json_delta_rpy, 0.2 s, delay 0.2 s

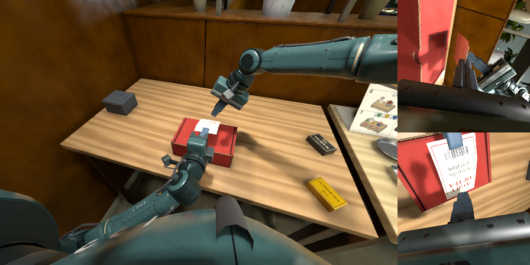R 550 25 162, 6 43 -90, 10 90 43, 0. L 461 49 145, 99 -10 -11, 11 1 99, 0. Base. Head 9 46. Camera 109 13 504, 69 11 -71, 16 -99 0

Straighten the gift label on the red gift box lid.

{"right": {"position": {"x": -0.8, "y": 3.9, "z": -23.7}, "rotation": {"roll": 0.0, "pitch": 0.0, "yaw": 0.2}}, "left": {"position": {"x": -0.2, "y": 0.4, "z": -14.9}}}
